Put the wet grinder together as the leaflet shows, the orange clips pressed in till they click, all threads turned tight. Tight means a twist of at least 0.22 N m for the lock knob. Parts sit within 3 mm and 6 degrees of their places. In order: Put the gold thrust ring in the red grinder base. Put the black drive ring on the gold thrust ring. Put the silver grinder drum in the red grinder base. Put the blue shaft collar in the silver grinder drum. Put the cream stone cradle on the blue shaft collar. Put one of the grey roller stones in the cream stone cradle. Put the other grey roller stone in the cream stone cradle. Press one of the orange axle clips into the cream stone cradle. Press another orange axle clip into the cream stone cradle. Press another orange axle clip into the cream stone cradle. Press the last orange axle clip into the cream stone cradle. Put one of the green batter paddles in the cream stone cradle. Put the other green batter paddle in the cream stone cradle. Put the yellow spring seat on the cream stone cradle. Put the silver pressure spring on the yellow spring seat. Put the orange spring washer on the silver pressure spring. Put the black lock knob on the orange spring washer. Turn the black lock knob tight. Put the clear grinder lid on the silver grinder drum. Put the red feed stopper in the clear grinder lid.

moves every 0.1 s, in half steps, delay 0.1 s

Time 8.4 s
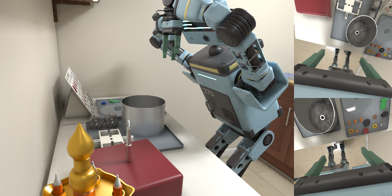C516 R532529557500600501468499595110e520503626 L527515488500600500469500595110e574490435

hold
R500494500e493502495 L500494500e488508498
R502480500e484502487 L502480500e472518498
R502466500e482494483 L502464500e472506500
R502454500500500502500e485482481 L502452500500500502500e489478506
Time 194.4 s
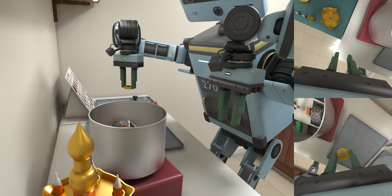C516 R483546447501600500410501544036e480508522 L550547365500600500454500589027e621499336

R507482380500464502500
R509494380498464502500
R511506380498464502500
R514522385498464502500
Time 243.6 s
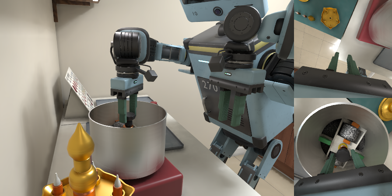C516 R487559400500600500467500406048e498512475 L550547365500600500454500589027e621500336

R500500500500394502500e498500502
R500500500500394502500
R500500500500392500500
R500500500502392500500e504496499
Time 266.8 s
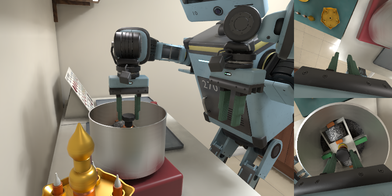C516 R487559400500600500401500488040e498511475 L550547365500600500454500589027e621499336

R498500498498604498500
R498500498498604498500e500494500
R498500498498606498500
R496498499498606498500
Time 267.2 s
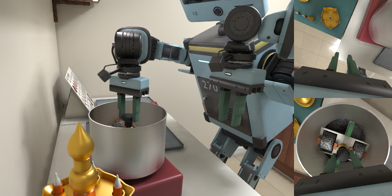C516 R487559400499600501428499569040e499510475 L550547365500600500454500589027e621500336

R496498499498606498500e500496500
R496498499496606499500
R496498499496606499500
R496498501498606500500e499492504
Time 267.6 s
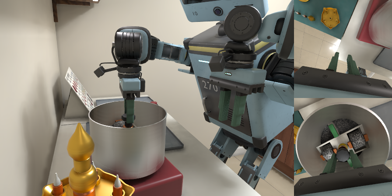C516 R487559399500600501489499599040e499509475 L550547365500600500454500589027e621500336

R496498501498606500500
R496498501498606500500
R496498501498606500500e499490504
R495498503498606500500
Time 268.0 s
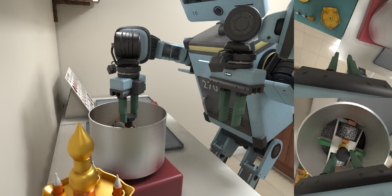C516 R487559399500600500563499578040e499509475 L550547365500600500454500589027e621499336

R495498503500608500500
R498498502500602500500
R500500500500564500505
R498500500500526500500
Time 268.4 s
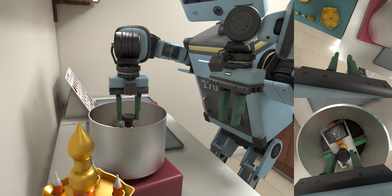C516 R487559400500600500599500515041e499508475 L550547365500600500454500589027e621499336

R498500500500508500505
hold
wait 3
R498500498500502500510
hold
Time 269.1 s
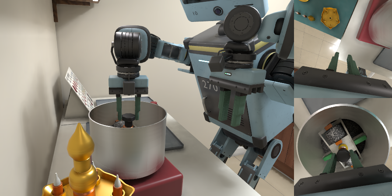C516 R487559400500600500599500513040e499508475 L550547365500600500454500589027e621499336

hold
hold
R502494500
R502484502
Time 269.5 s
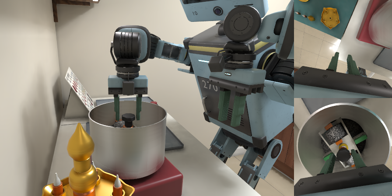C516 R487559399500600500599500512050e499507475 L550547365500600500454500589027e621499336

R498468510500498500500
R494454527500494500500e486468526
R489448555500490500500e469458558
R484456587500484500500
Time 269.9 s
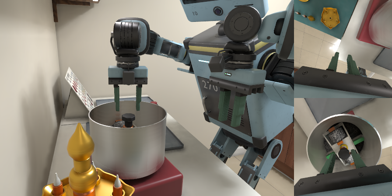C516 R486551404500600500599500515050e498504478 L550547365500600500454500589027e621500336

R479466606500480500511
R478480616500476498500
R477490618500476498500
R477506620502476498500e465504620
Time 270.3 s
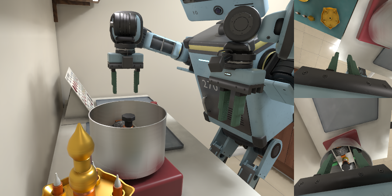C516 R482545427500600499595501530061e487498500 L550547365500600500454500589027e621499336

R479522618502476498500e473510617
R480534616500478500500e482522615
R478542614500478500500e488532612
R478544612502478498500e499528611
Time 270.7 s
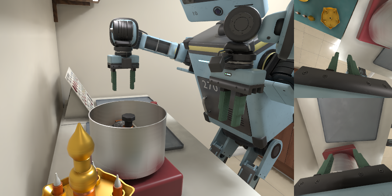C516 R477550453499600499589501546061e481501526 L550547365500600500454500589027e621500336

R478546612502478498500
R479544610500478500500
R479544610500478500500
R478544612502478500500
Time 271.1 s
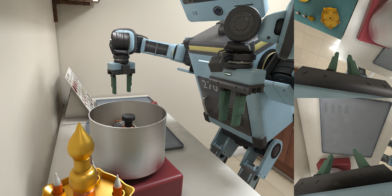C516 R473560478500600499579501561061e482508551 L550547365500600500454500589027e621499336

R478544612502478500500
R479544610500478500500
R479544610500478500500e553520587
R479544610500478500500
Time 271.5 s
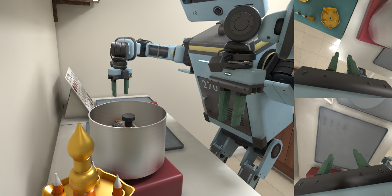C516 R469570503500600500568500574061e491516573 L550547365500600500454500589027e621499336

R477542610500478500500
R479544610502476500500
R479544610502476502500
R476544612500478502500
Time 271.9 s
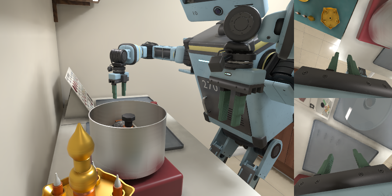C516 R464581530500600500552500585061e508521593 L550547365500600500454500589027e621499336

R476544612500478500500
R479544610502478500500
R479544608502478502500
R479542608502478502500
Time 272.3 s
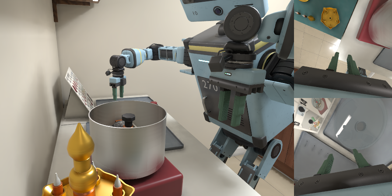C516 R459590555500600500537500593061e519523601 L550547365500600500454500589027e621499336

R480538598502480500500
R483532580500484500500
R487524559500488502500
R492514537502492502500
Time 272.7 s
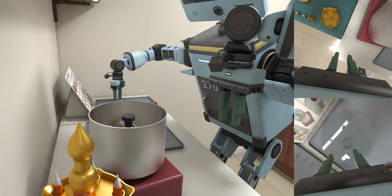C516 R456597573500600500525500597061e524523603 L550547365500600500454500589027e621499336

R497508522502496500500
hold
hold
hold
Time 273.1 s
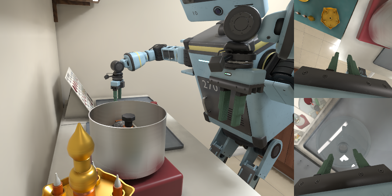C516 R455599576500600500523500597061e524523603 L550547365500600500454500589027e621499336

hold
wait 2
R500508500
R500518500
R500534502
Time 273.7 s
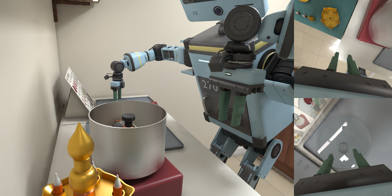C516 R455600576500600500523500597061e524523603 L550547365500600500454500589027e621499336

R500544502
R500544500
R500538500
R502528500
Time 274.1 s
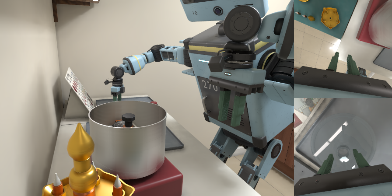C516 R455609576500600500523500597061e522524602 L550547365500600500454500589027e621499336

R500518500
R500510500
hold
hold
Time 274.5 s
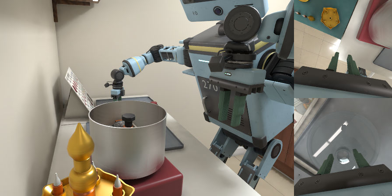C516 R455612576500600500523500597061e520525601 L550547365500600500454500589027e621499336

R500500500500500500494
hold
R500500500500500500494
R500500500500500500494
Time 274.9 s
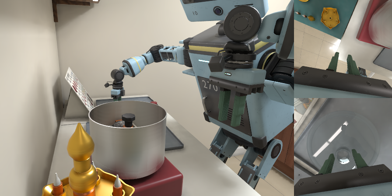C516 R455612576500600500523500597053e520525601 L550547365500600500454500589027e621499336

R500500500500500500494
R500500500500500500494
hold
hold
R500500500500500500494
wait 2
R500488500
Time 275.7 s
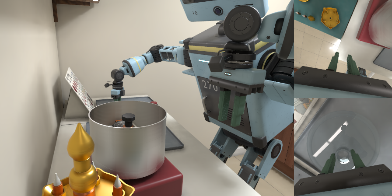C516 R455612576500600500523500597047e520525601 L550547365500600500454500589027e621499336

R500474498
R502452490
R504432476498496500500
R511430443500492500500
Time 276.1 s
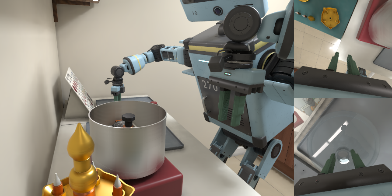C516 R456605574500600500523500597047e522524602 L550547365500600500454500589027e621499336

R518436410500488500500
R521440394500484498500
R521440392500484498500
R521440390500484498500
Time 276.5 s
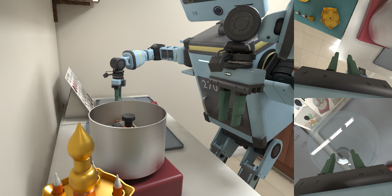C516 R459591555500600501513499599047e520523601 L550547365500600500454500589027e621499336

R521440392498484498500
R521440392498486498500e445492461
R523440392500486500500e443486452
R521438392500484500500e440484446
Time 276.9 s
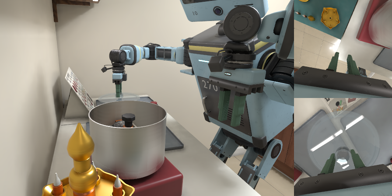C516 R463577531501600500502500600047e510522594 L550547365500600500454500589027e621499336

R521440390500484498500e436482433
R521440392500484498500e437478425
R521440392498484500500e442476420
R523442392500486500500e446476417
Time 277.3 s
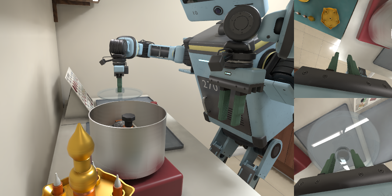C516 R468563504501600501488499599047e493517575 L550547365500600500454500589027e621500336

R521438392500486500500e451466403
R521438392500484498500e459462402
R521442392500484498500e466464395
R521444390500486500500e474464393
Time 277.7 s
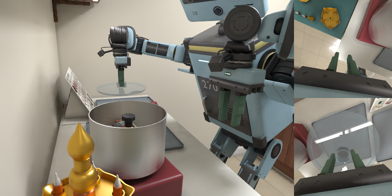C516 R472551483502600501478499598047e485511559 L550547365500600500454500589027e621499336

R522448388498484500500e483468392
R522462384498484500500e490476385
R523474380500484500500e499478380
R523486378500482502500e509480382
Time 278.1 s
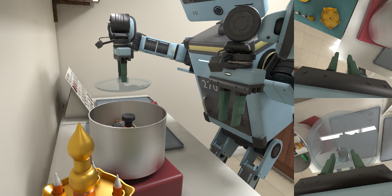C516 R477541457503600501467499594047e480504534 L550547365500600499454500589027e621499336

R523498378500482500500e516490383
R523502378498484500500e525494378
R521506378500484500500e537498380
R521500378498482502500
